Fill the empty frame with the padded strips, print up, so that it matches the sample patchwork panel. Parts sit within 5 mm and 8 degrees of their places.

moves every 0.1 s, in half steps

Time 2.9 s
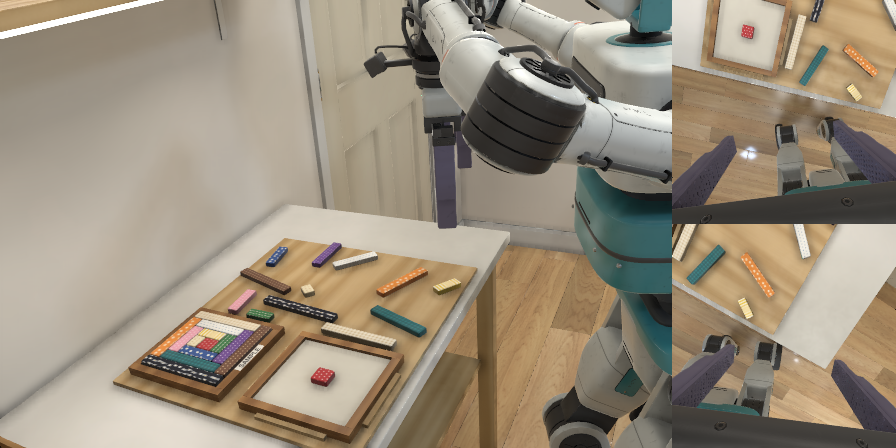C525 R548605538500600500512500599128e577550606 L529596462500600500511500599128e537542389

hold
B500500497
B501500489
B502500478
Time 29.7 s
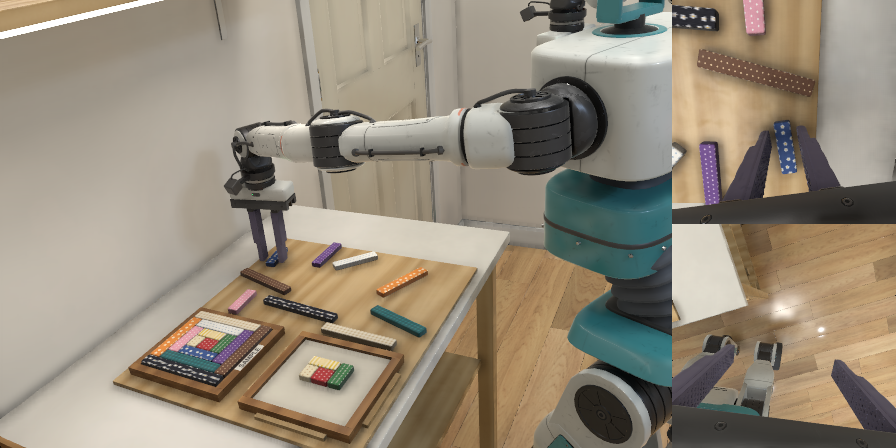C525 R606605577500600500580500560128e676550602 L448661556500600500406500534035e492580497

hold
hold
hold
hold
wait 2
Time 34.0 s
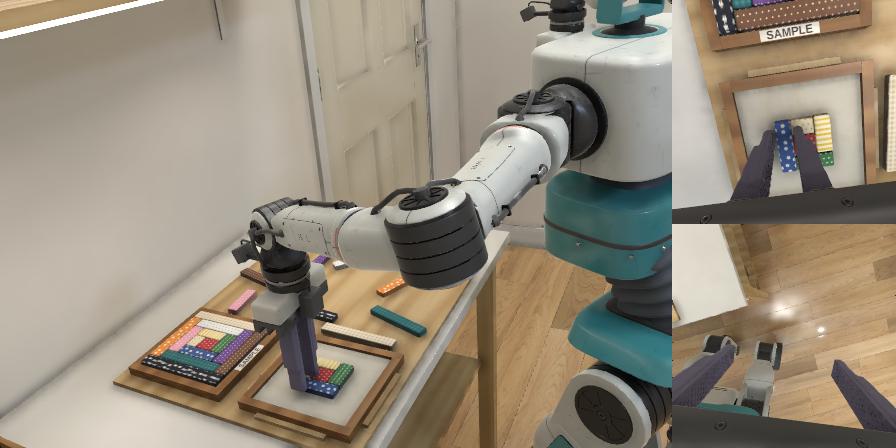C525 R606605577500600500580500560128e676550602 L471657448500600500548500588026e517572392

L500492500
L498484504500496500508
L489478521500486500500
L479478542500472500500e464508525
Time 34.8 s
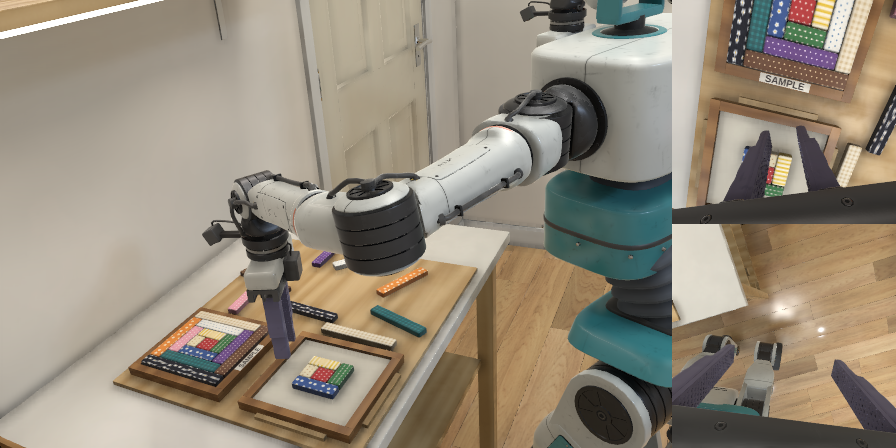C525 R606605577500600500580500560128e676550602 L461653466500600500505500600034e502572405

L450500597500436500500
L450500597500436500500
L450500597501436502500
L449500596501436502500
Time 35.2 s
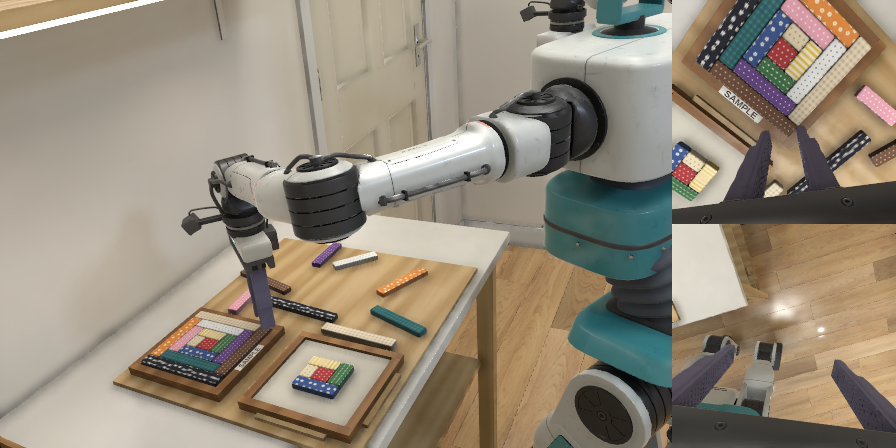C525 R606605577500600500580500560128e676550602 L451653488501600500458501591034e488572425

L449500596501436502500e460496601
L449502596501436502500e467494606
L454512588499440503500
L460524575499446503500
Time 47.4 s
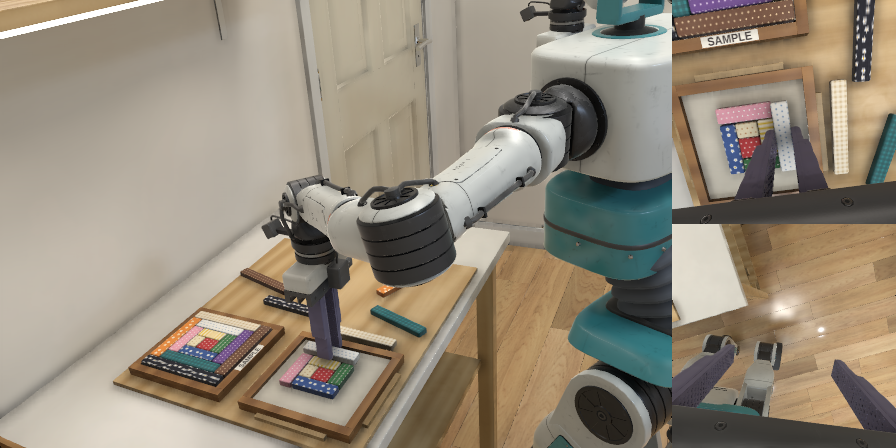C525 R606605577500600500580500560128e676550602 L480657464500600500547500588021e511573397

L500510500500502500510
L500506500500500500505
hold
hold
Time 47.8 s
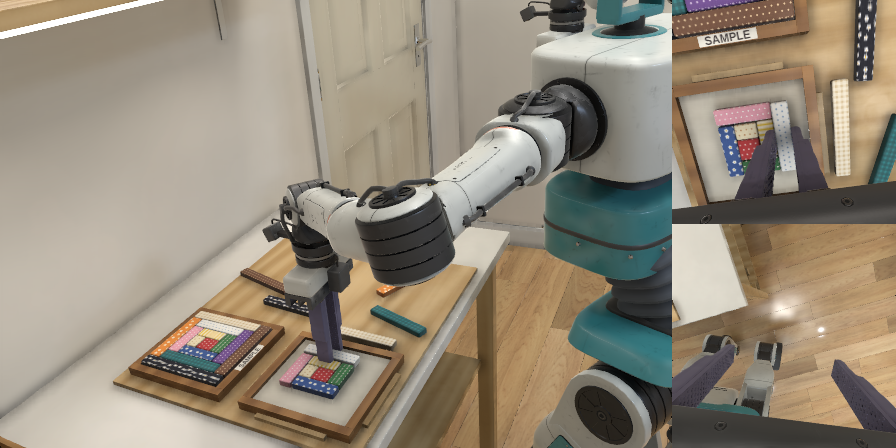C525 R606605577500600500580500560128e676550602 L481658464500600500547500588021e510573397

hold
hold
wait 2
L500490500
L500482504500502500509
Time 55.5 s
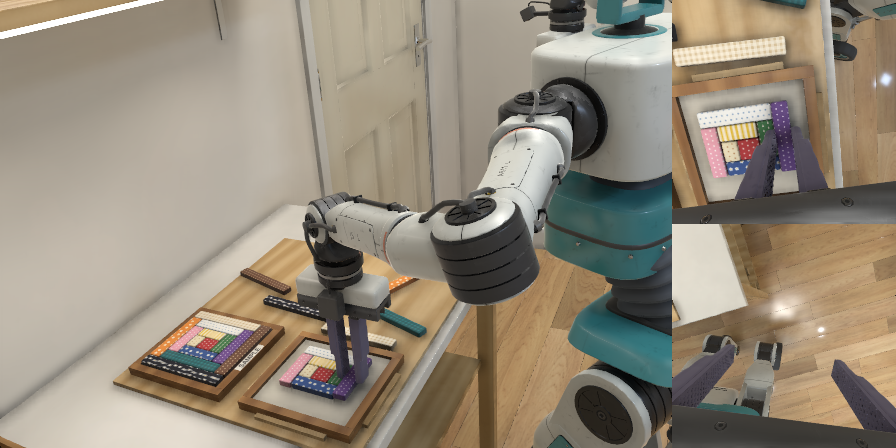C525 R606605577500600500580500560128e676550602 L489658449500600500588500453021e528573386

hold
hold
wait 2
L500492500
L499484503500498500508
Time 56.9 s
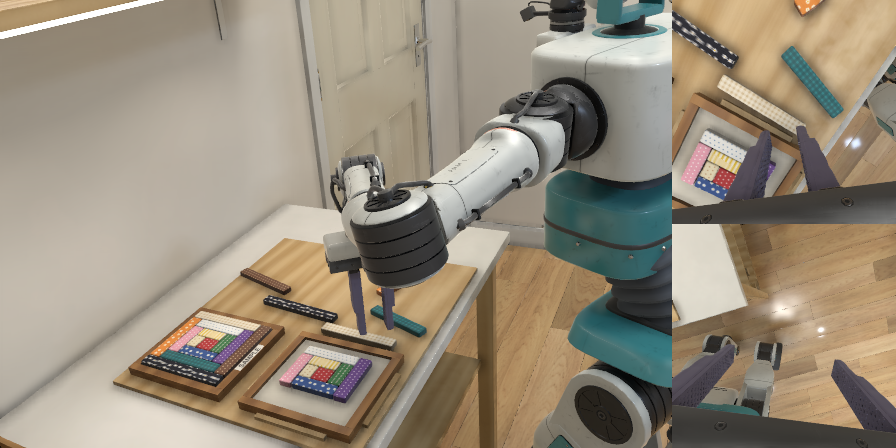C525 R606605577500600500580500560128e676550602 L501653474500600500597500525034e506574400

L532516577502434499500
L528522567502440499500
L521522548502452499500
L513514532502468499500
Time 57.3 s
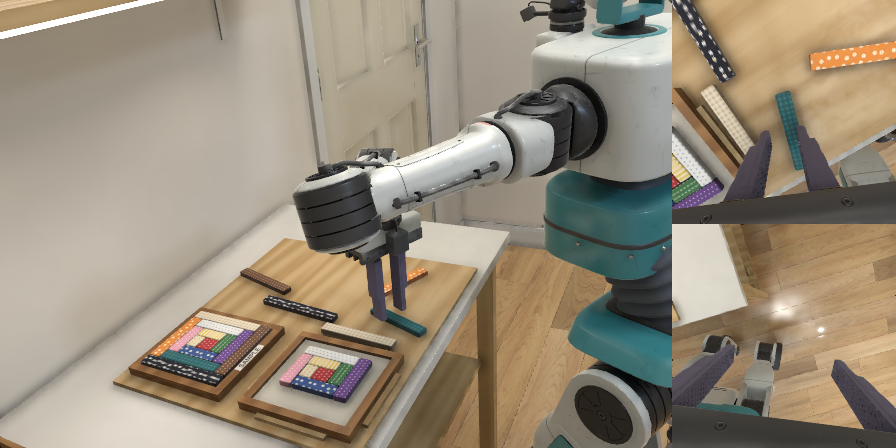C525 R606605577500600500580500560128e676550602 L507657489500600500578501563034e492572417

L507506515502484499500
L503502505
hold
hold
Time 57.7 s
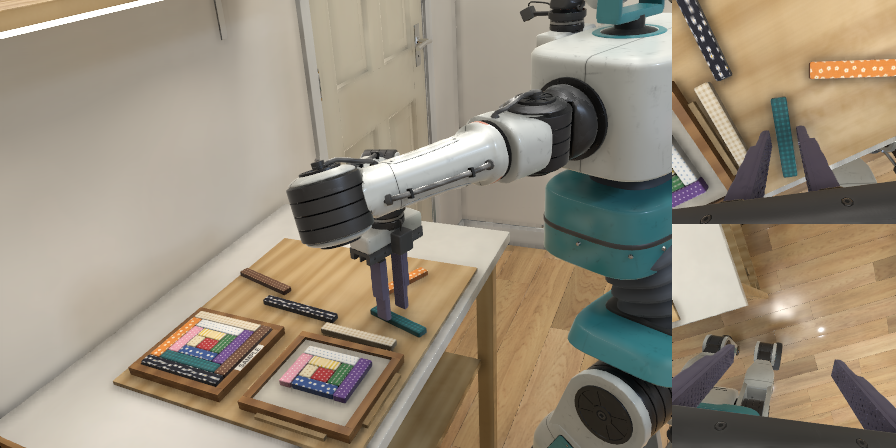C525 R606605577500600500580500560128e676550602 L508658491500600500573500568034e491572419

L500508500
L500518500
L499518498
L500510500
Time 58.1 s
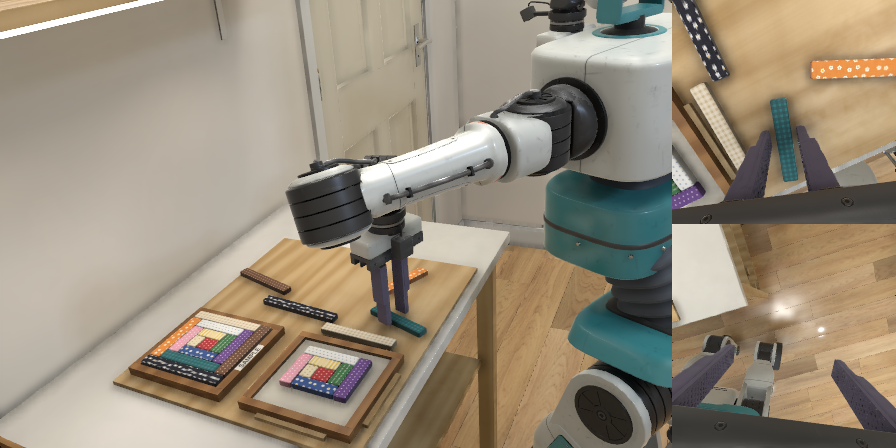C525 R606605577500600500580500560128e676550602 L508661490500600500573500568034e491573420

L500504500
hold
hold
L500500500500500500482
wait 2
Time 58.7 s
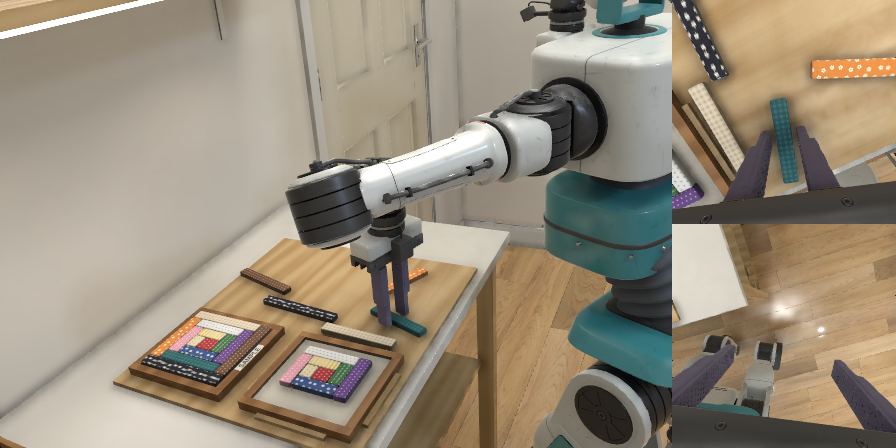C525 R606605577500600500580500560128e676550602 L508661490500600500573500568034e491573420

hold
hold
hold
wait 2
L500482500
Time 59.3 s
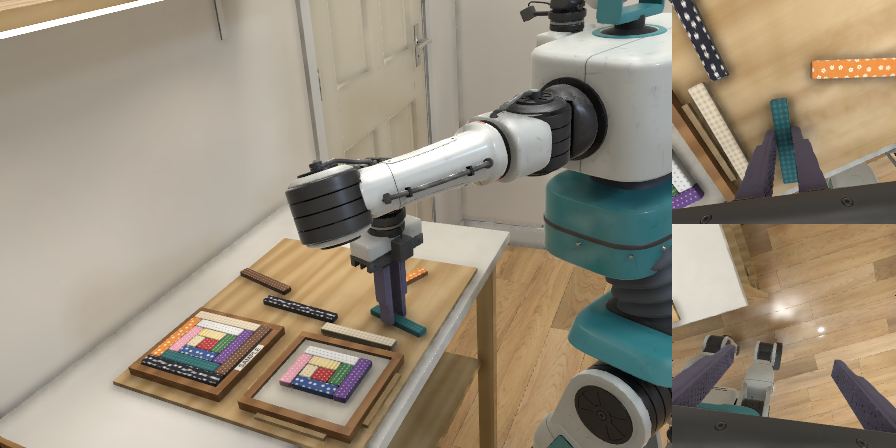C525 R606605577500600500580500560128e676550602 L508661490500600500573500568021e491573420

L498464497
L484456479500496500500
L468460456500492500500
L448476433500486500500e564510422
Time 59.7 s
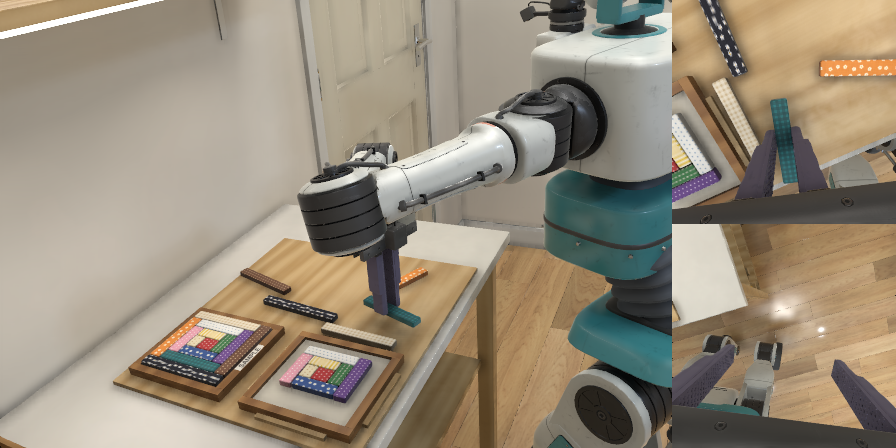C525 R606605577500600500580500560128e676550602 L504653486500600501571499570021e496572412

L435492416498482501500e575518417
L427498407497482499500
L424500401498482501500
L423502400498482501500
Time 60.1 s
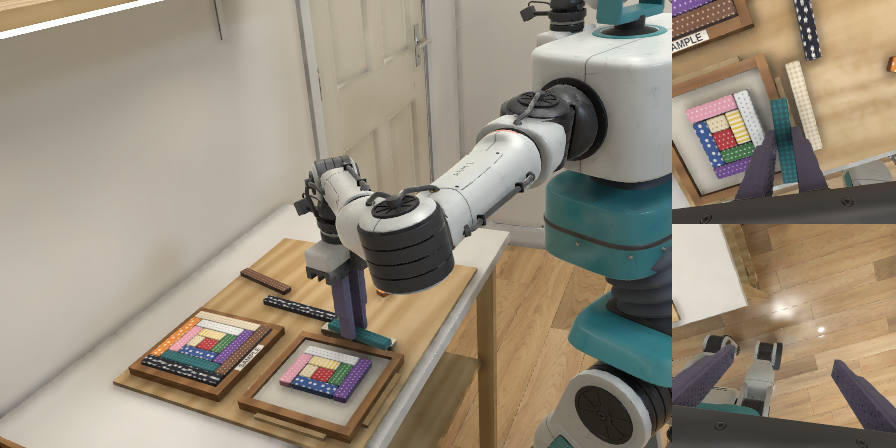C525 R606605577500600500580500560128e676550602 L491651469501600501562499578021e512575395

L423502400498482501500e554510466
L429504410498484501500e538510478
L439508422498484501500e523504488
L455512443498488501500e514500491
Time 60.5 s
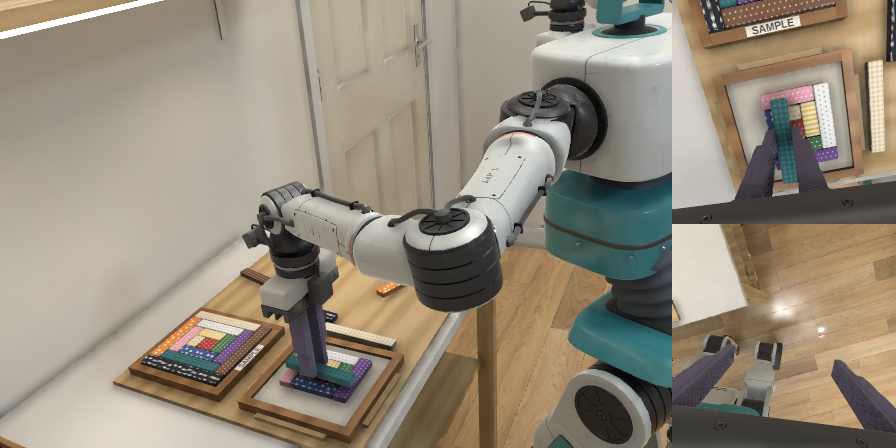C525 R606605577500600500580500560128e676550602 L474653447501600501551499586021e521577390

L472514463498492501500e507500496
L487510482
hold
hold
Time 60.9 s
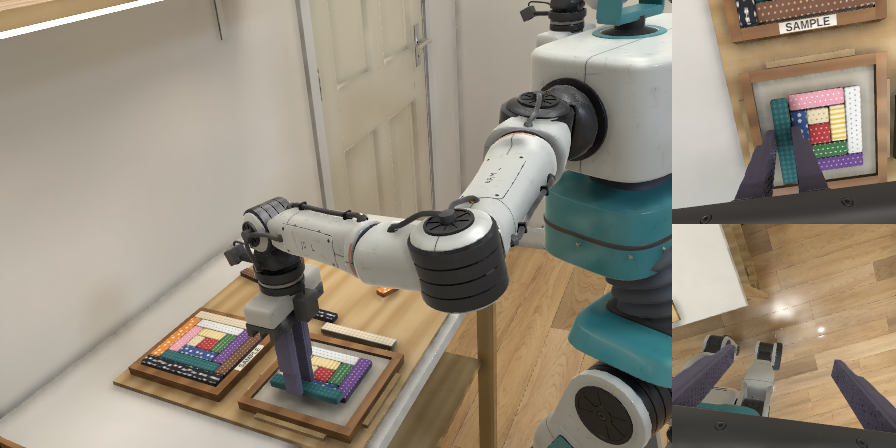C525 R606605577500600500580500560128e676550602 L470655442500600500547500588021e522577389

hold
L499508503
L499514503
L500514500
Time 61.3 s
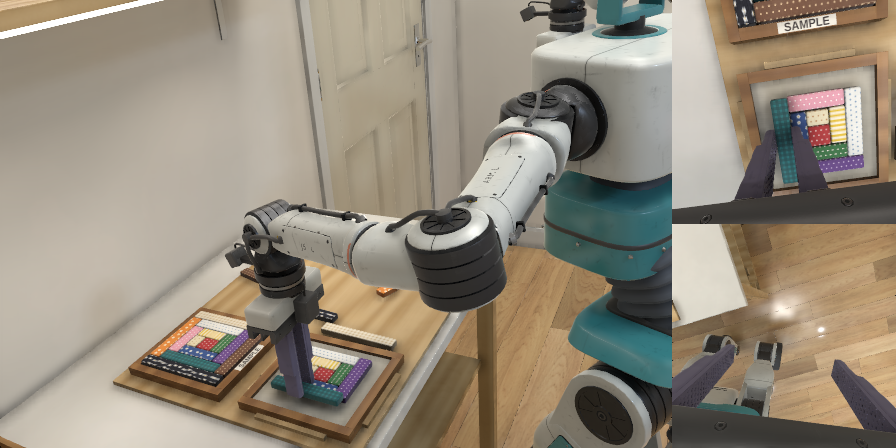C525 R606605577500600500580500560128e676550602 L470656442500600500548500588021e522577390

L500510500501500502510
L500506500501500502505
hold
hold
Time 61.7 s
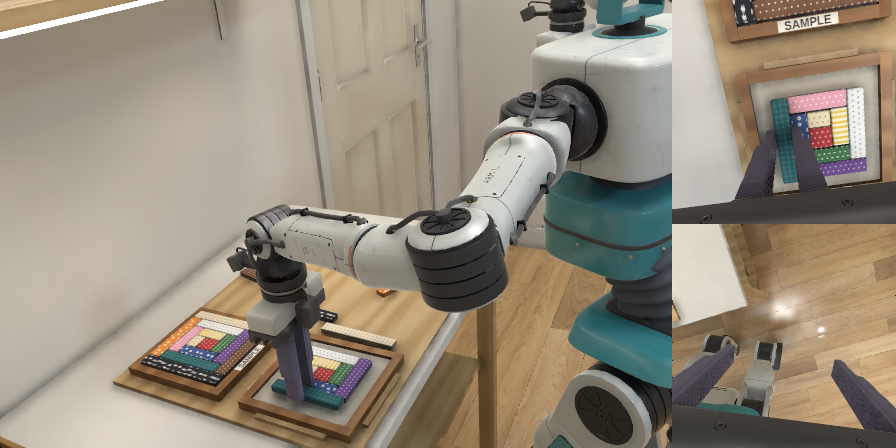C525 R606605577500600500580500560128e676550602 L470658442500600500548500588021e522577389

hold
hold
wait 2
L500492500
L502482503500502500508
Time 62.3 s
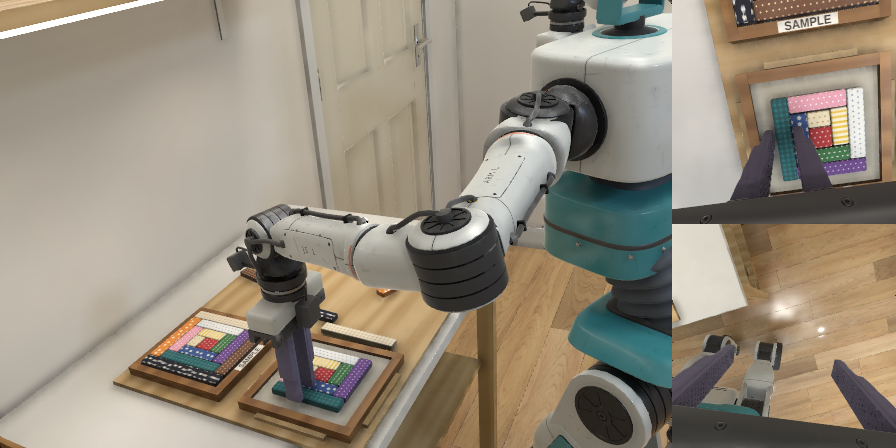C525 R606605577500600500580500560128e676550602 L470657442500600500548500588026e522577389

L513478520500514500500
L522478543500530500500
L536486565499548498500e474500514
L544496581499562498500e462502522
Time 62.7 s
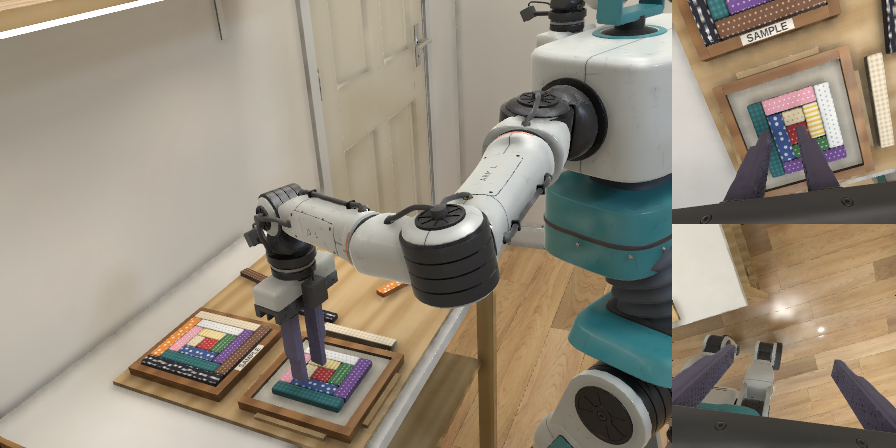C525 R606605577500600500580500560128e676550602 L475653451500600500565500576034e519576391

L549500592500568500500
L554500596500570500500
L555500598500568500500
L555500598502568499500
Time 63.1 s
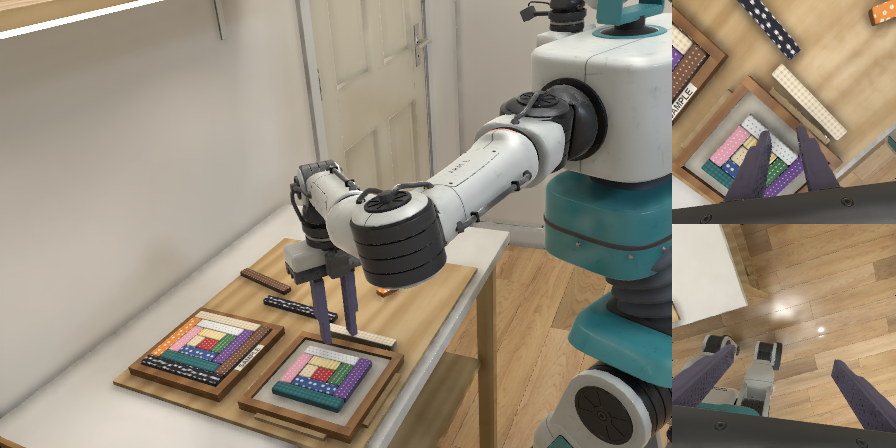C525 R606605577500600500580500560128e676550602 L486653471499600500594501534034e507574400

L555500598502568499500
L553500599502568499500
L552500597500568500500
L554500596500570500500e437488606
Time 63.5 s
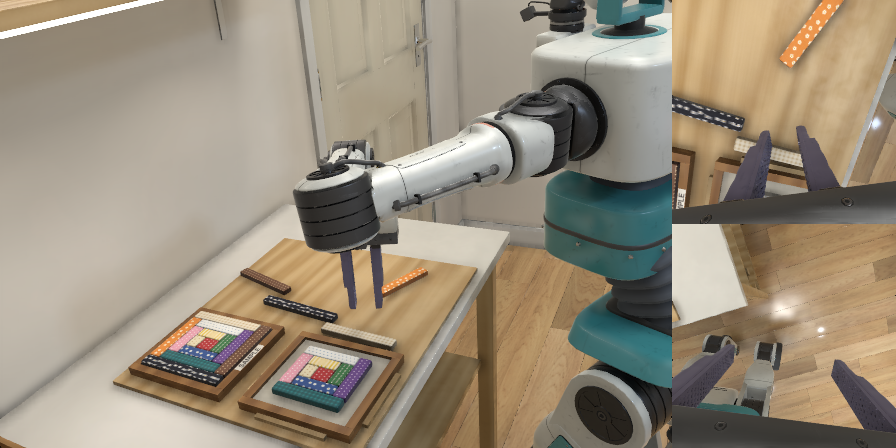C525 R606605577500600500580500560128e676550602 L498653492499600500598501482034e491572419

Re500500500 L555500598502570499500e448484616
L552502597502568499500e458484621
L548512588502562499500
L542524575502556499500
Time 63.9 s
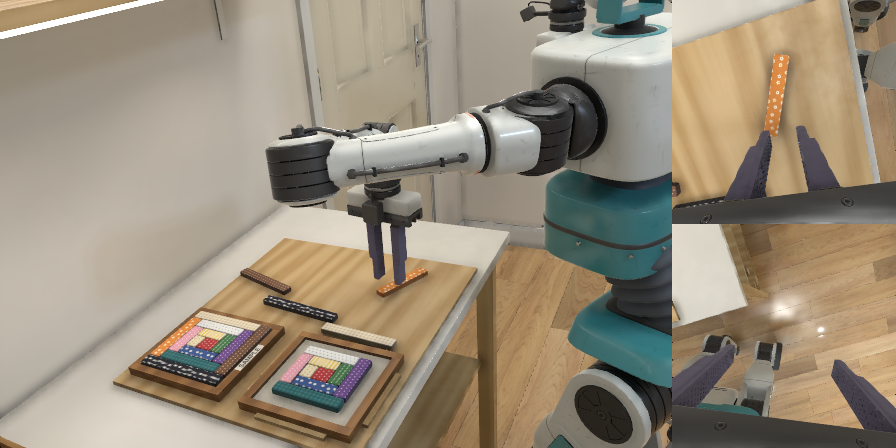C525 R606605577500600500580500560128e676550602 L508653511499600500580500441034e482569445

L530524555502544499500
L518516536500530500500
L509508518502514499500
L503502505502504499500
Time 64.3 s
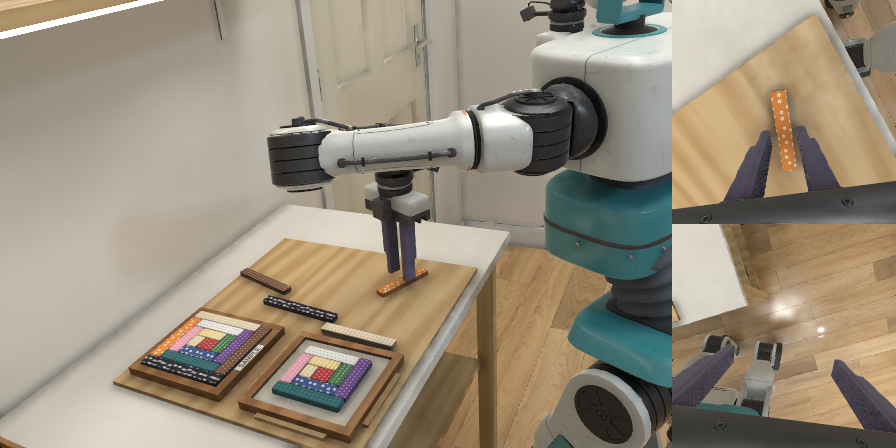C525 R606605577500600500580500560128e676550602 L514658521500600500559500420034e481571457

hold
hold
L500510500
L502520499
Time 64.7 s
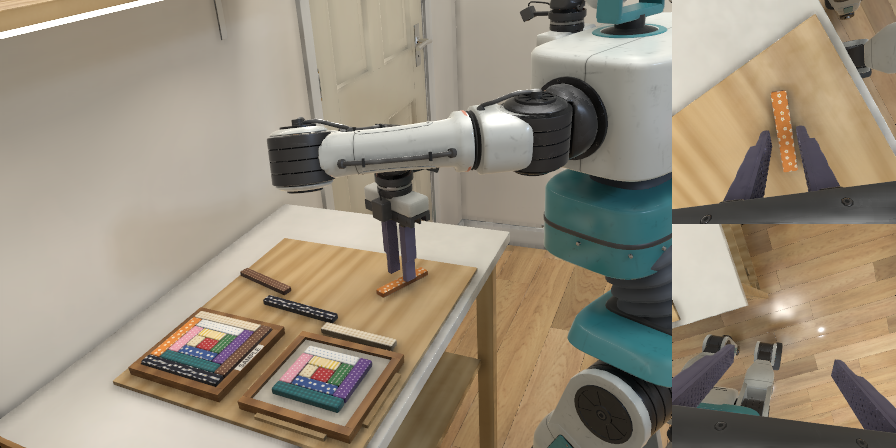C525 R606605577500600500580500560128e676550602 L514658521500600500559500420034e481571457

L501518497
L497510499501500502500
hold
hold
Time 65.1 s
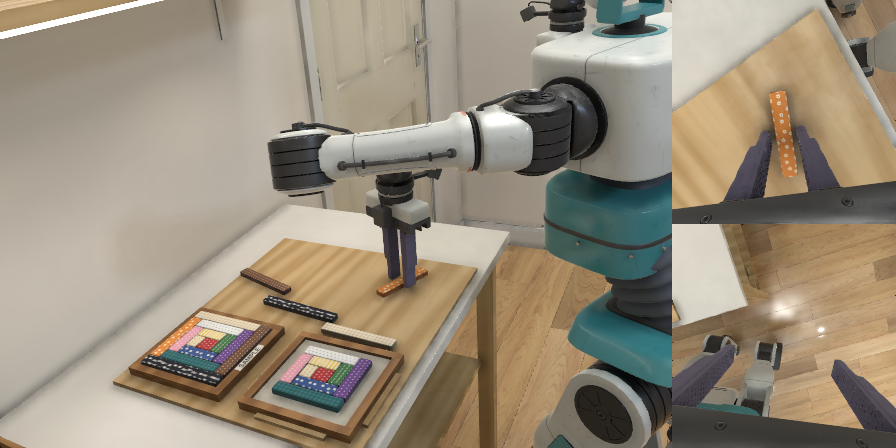C525 R606605577500600500580500560128e676550602 L514661521500600500559501420034e481572457

hold
L500500500500500500482
hold
hold
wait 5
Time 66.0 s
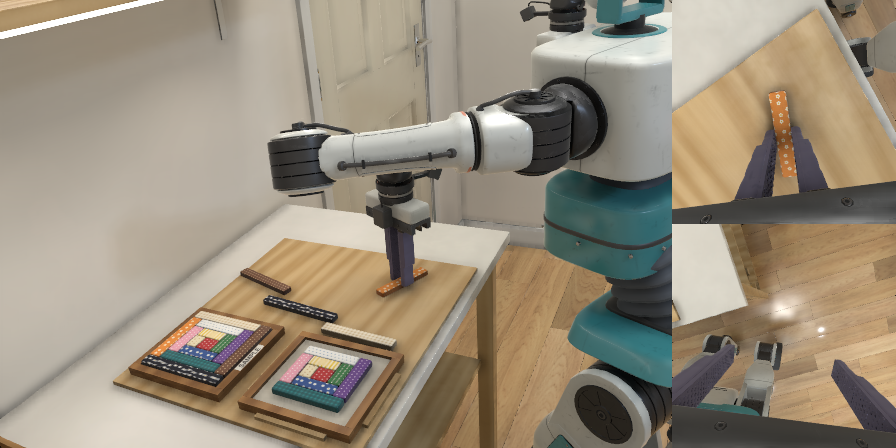C525 R606605577500600500580500560128e676550602 L514661521500600500559501420021e481572457

L502482499
L498464497
L486456481500496500500
L469460463500492500500
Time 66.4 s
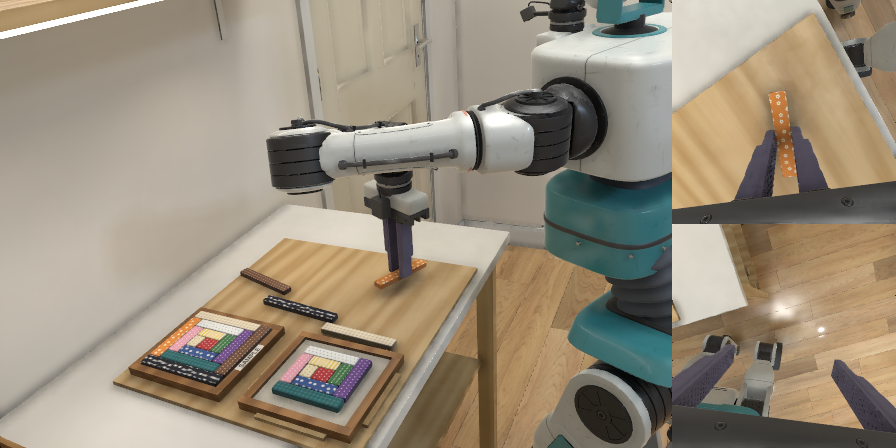C525 R606605577500600500580500560128e676550602 L513655519499600501560501420021e481570453

L452476443500488500500
L438490428499484498500
L432498418499482498500
L427500414498482501500
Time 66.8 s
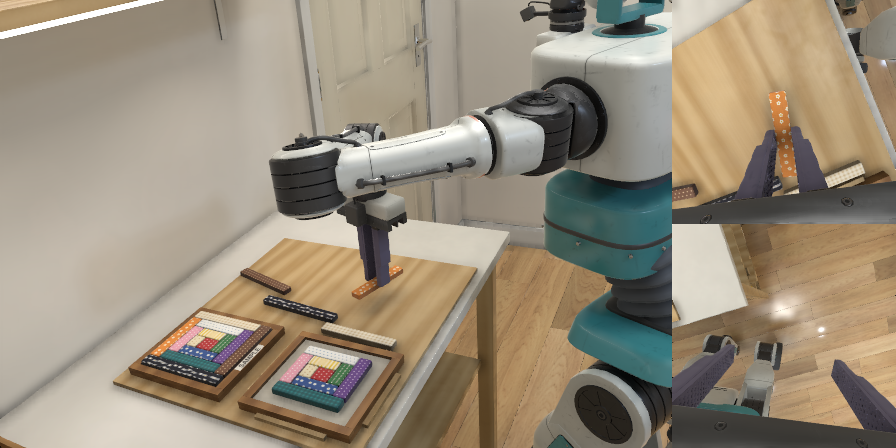C525 R606605577500600500580500560128e676550602 L500651505501600501569500427021e485570432

L426502412499484503500
L426502412498484501500
L427500411498482501500
L428500413498482501500e549512436
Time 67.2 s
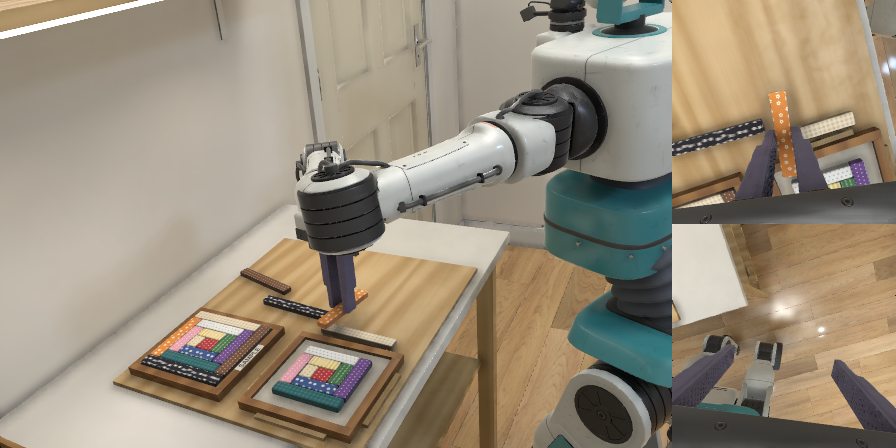C525 R606605577500600500580500560128e676550602 L484652486500600501578500437021e496572412

L427500414498482501500e549516446
L427502414500482500500
L434506421500484500500
L446510433498486501500
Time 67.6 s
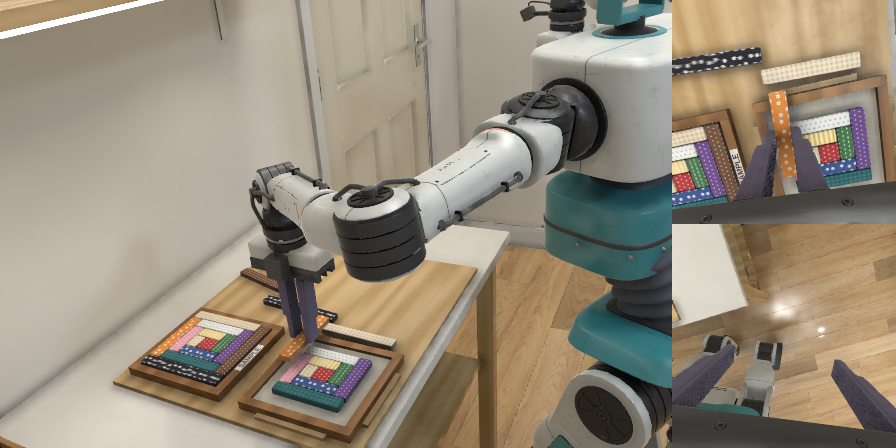C525 R606605577500600500580500560128e676550602 L469652468501600501585500448021e505574402

L459512453498488501500
L471512469498492501500
L486508485
hold
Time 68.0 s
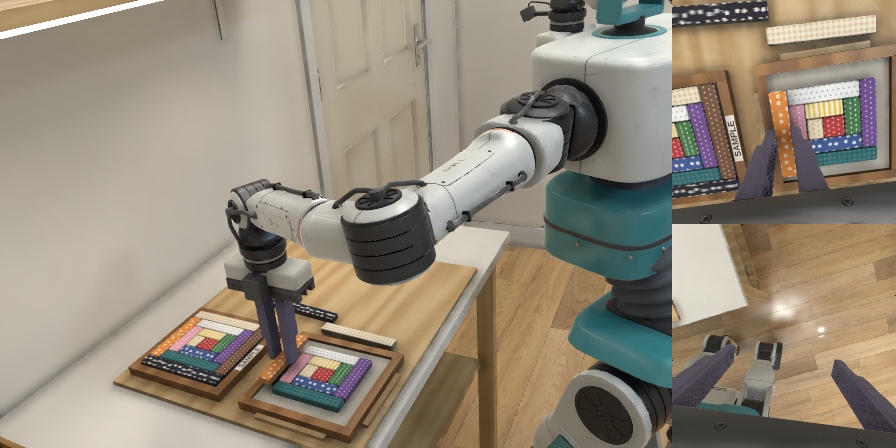C525 R606605577500600500580500560128e676550602 L462655460500600500588500453021e506574400

L500500500
hold
L500502500
L500508500
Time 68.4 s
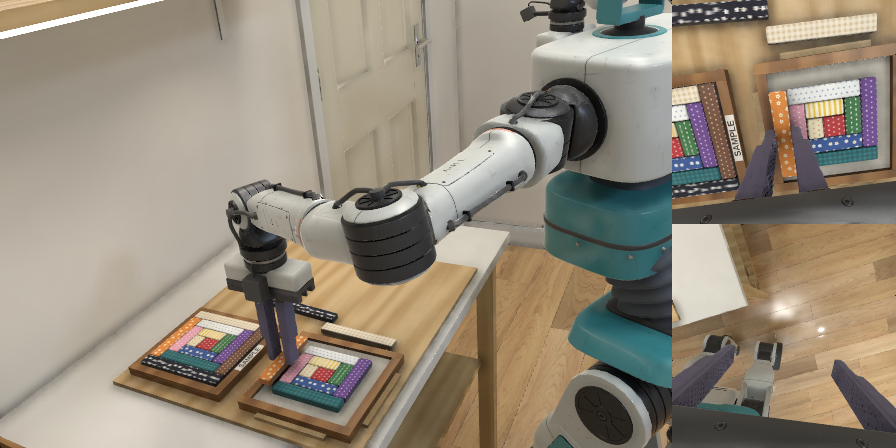C525 R606605577500600500580500560128e676550602 L462655460500600500588500453021e506574400

L502514499
L500514500
L500510500500500500510
L502506499500500500505
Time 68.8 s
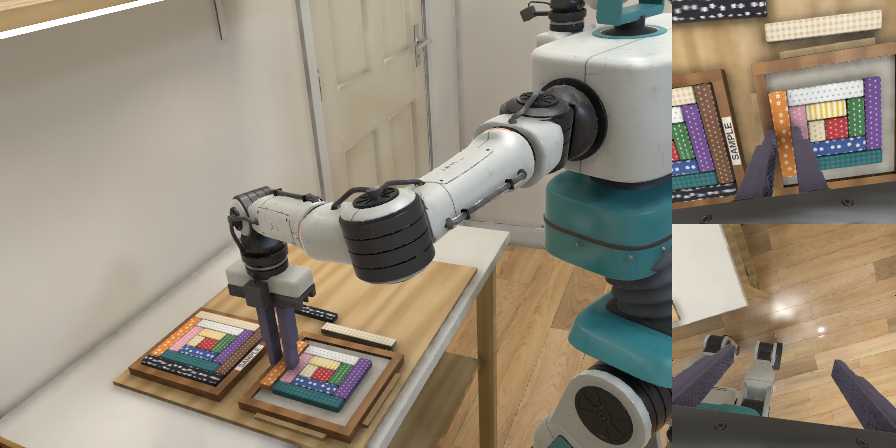C525 R606605577500600500580500560128e676550602 L462657460500600500588500453021e506574401

hold
hold
hold
hold
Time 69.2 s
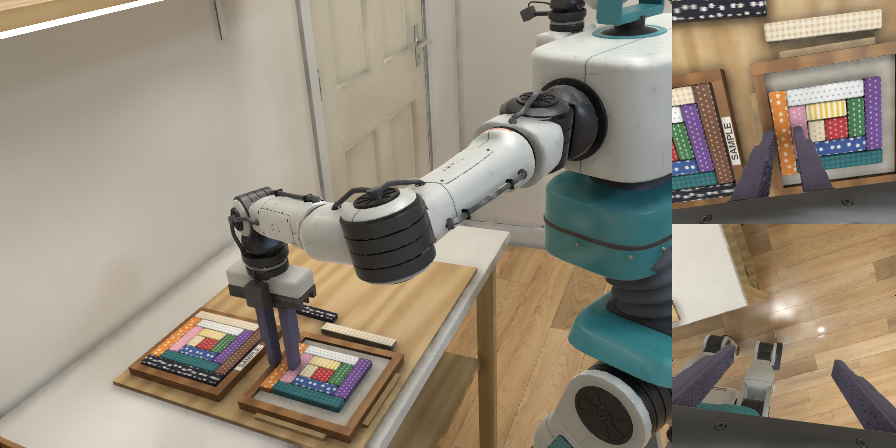C525 R606605577500600500580500560128e676550602 L462657460500600500588500453026e506574401

hold
hold
L500492500
L501484502500498500508
L510478508500484500500
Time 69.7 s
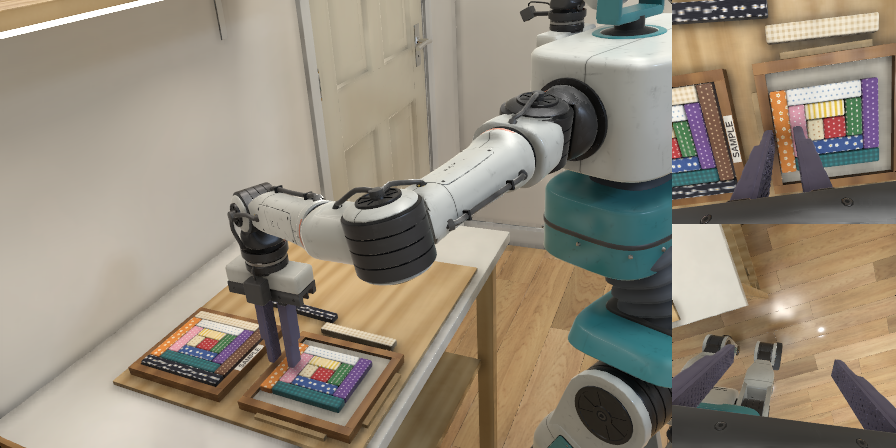C525 R606605577500600500580500560128e676550602 L463655460500600500589500455026e506574400

L521478515500468500500e505508497
L534486524500450500500
L540496529500436500500
L546500532500430500500
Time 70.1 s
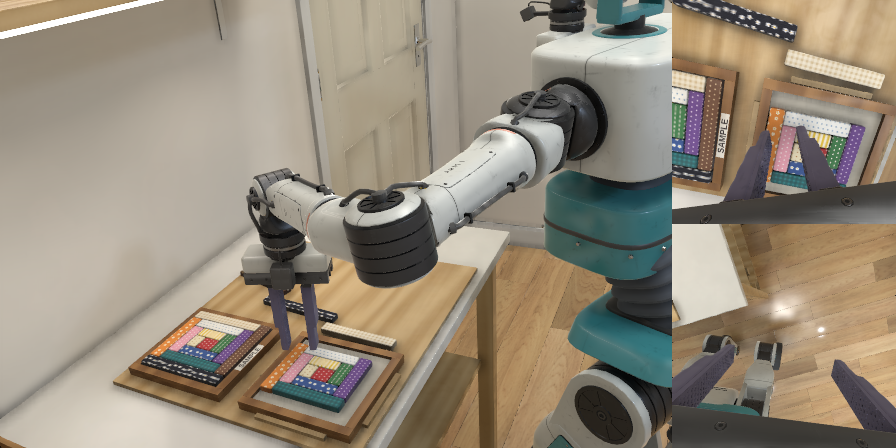C525 R606605577500600500580500560128e676550602 L469653464499600500599501486034e507575400

L547500534502430499500
L548500536502428499500
L550502535501428497500
L550508535501428497500e486504516
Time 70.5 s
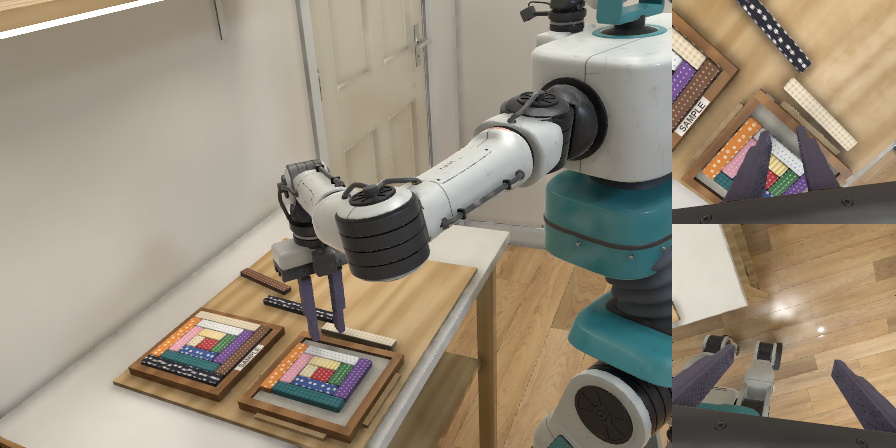C525 R606605577500600500580500560128e676550602 L481653473500600500589500545034e505574402

L547516534502428499500
L542518533500432500500
L538518526500440500500
L529514520502454499500
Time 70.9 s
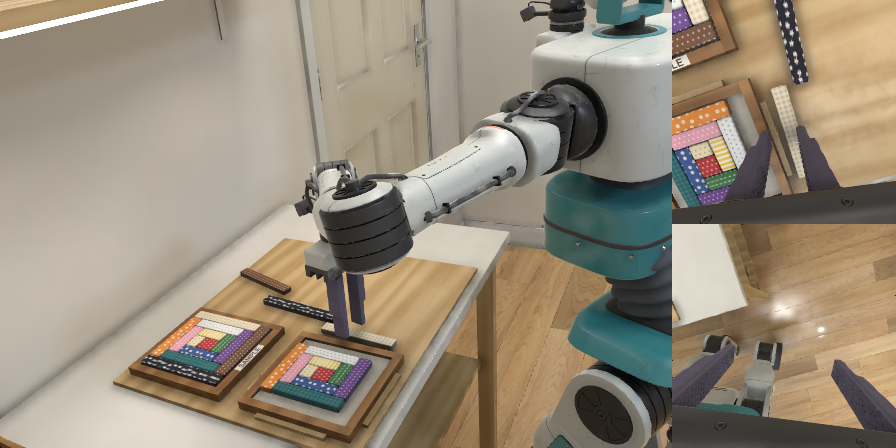C525 R606605577500600500580500560128e676550602 L490657479499600500559501581034e501574406

L517510513502468499500
L509504506502484499500
hold
hold
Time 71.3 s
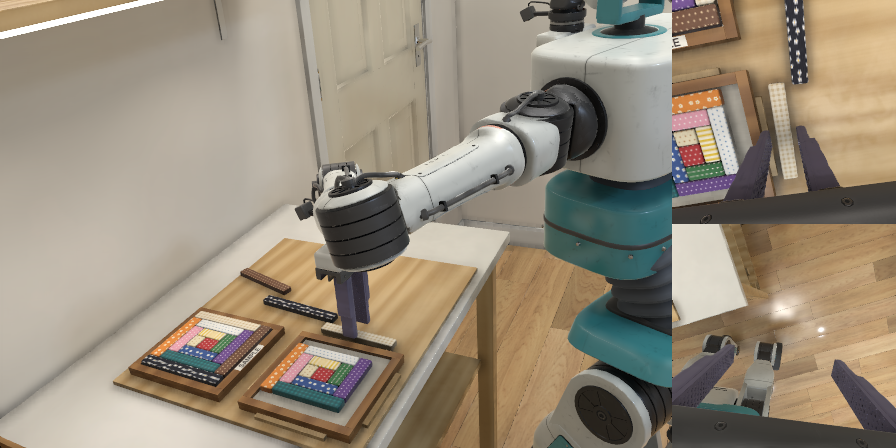C525 R606605577500600500580500560128e676550602 L492658480499600501550500586034e500574407

hold
L498510501
L498520501499500498500
L500518500
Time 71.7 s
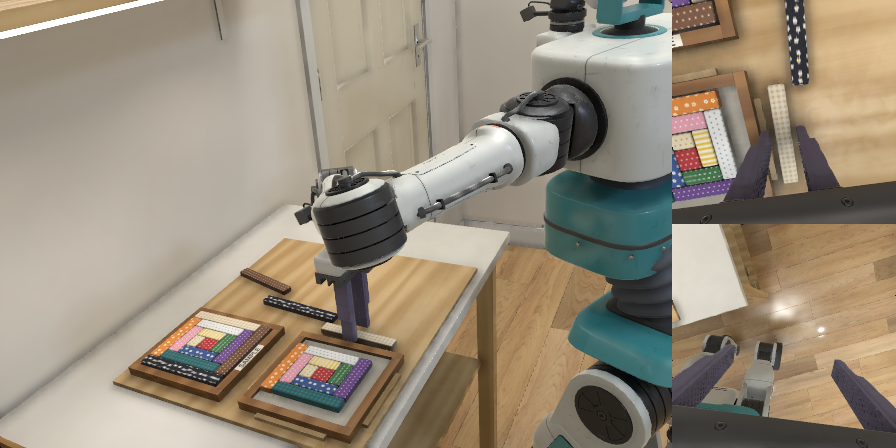C525 R606605577500600500580500560128e676550602 L491660480500600500551500586034e499573408

L500510500
L500504500
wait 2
L500500500500500500482
hold
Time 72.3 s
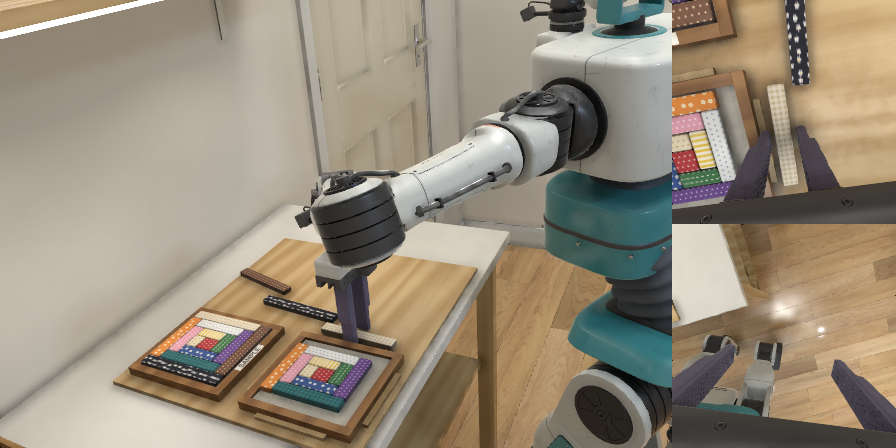C525 R606605577500600500580500560128e676550602 L491661480500600500551500586034e499573408

hold
hold
hold
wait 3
L500482500
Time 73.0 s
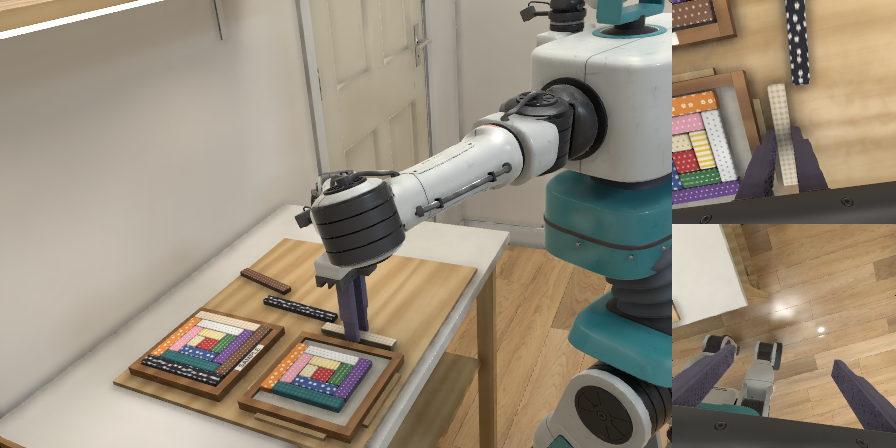C525 R606605577500600500580500560128e676550602 L491661480500600500551500586021e499573408

L497464495
L482458471500496500500
L464464447e545512455
L462486444500496500500e542514462
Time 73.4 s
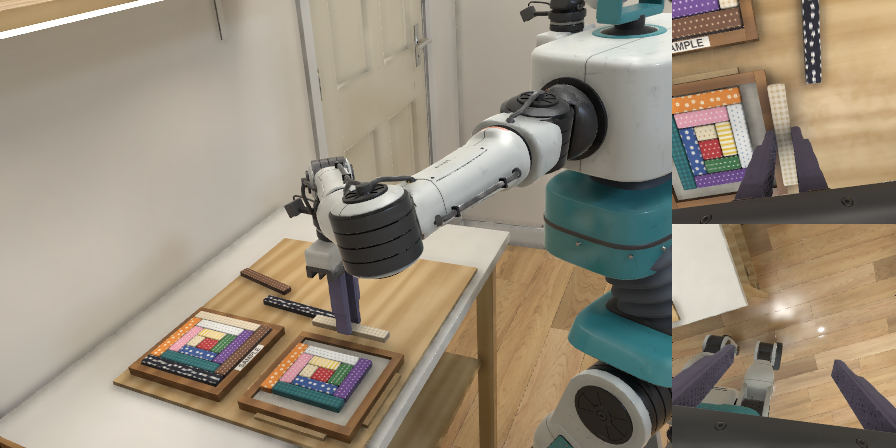C525 R606606577500600500580500560128e676550602 L489654476500600500549500587021e505575402

L471510454498496501500e529510475
L484512475
hold
L500500500
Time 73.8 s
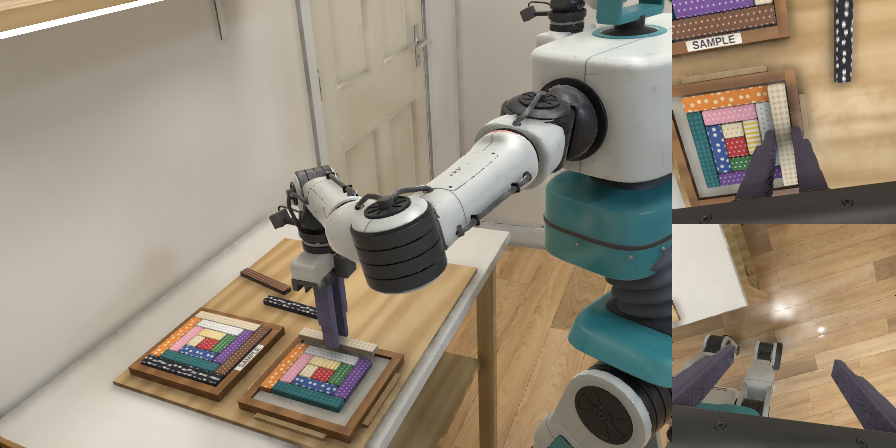C525 R606605577500600500580500560128e676550602 L483654468500600500548500588021e509576398

hold
L500502500
L498504501500498500500
L497506502
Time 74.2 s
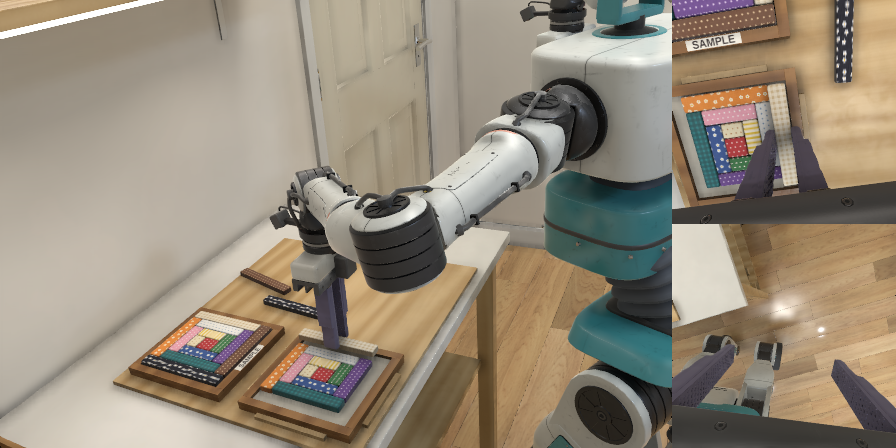C525 R606605577500600500580500560128e676550602 L483655468500600500547500588021e508576399

L498510501
L500512500
L500510500
L500508500502500499510
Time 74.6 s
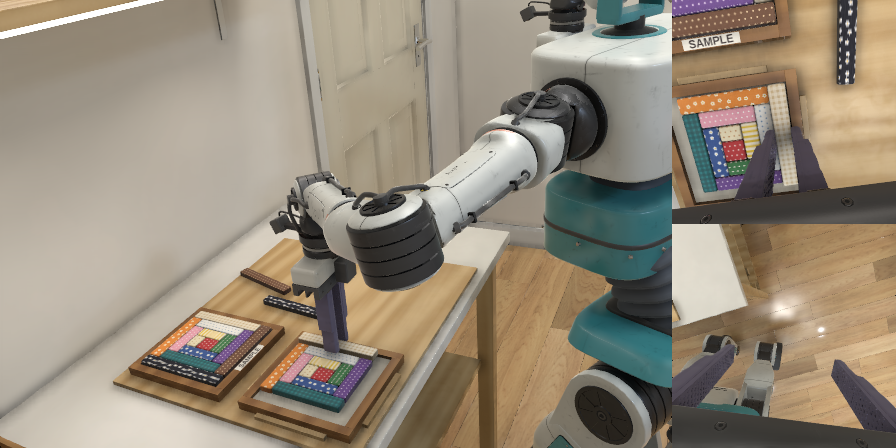C525 R606605577500600500580500560128e676550602 L483657469500600500547500588021e508575399

L500504500502500499505
hold
hold
hold
